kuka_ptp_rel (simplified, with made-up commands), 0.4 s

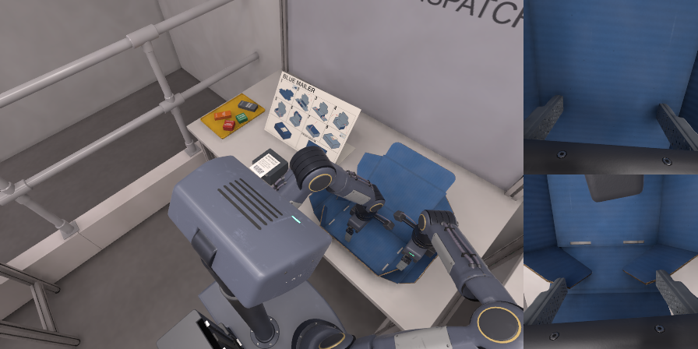R joints 14 39 35 98 -47 64 -52, 474 -149 897, 1 0 -100, 100 8 1, 104. L joints -35 53 -19 95 -5 42 -63, 467 33 815, 0 0 -100, -100 -1 0, 110. Torso joints 476. Base. Camera -48 -148 1831, 33 50 -80, 76 -65 -9

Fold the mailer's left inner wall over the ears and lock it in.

R: PTP_REL {A1 -0.08, A2 -0.24, A3 -0.10, A4 0.57, A5 -0.50, A6 -0.76, A7 0.32}
R: GRIP(104.8)
L: PTP_REL {A1 -0.33, A2 -1.12, A3 -0.08, A4 -0.04, A5 -0.14, A6 1.22, A7 -0.04}
L: GRIP(110.0)
